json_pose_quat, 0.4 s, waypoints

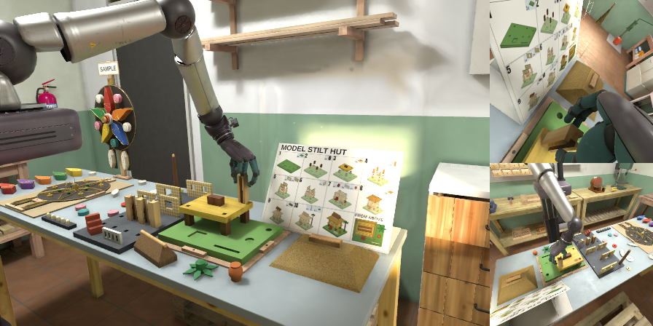R 617 -151 151, -1 4 -100, 3 -100 -4, 38, tips 15 19 124, 24 72 125, 6 73 125, -10 42 58, -22 40 52. Base. Camera -244 -718 455, 82 53 -23, 54 -84 -4
{"arm": {"position": [0.617, -0.151, 0.151], "rotation": [0.022, -1.000, -0.014, 0.004], "gripper": 0.038, "thumb": [0.015, 0.019, 0.124], "index": [0.024, 0.072, 0.125], "middle": [0.006, 0.073, 0.125], "ring": [-0.010, 0.042, 0.058], "little": [-0.022, 0.040, 0.052]}, "base": [0.000, 0.000, 0.000]}

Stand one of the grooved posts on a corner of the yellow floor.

{"arm": {"position": [0.617, -0.153, 0.185], "gripper": 0.040, "index": [0.024, 0.075, 0.125], "middle": [0.006, 0.074, 0.125], "ring": [-0.010, 0.041, 0.064], "little": [-0.021, 0.039, 0.057]}}
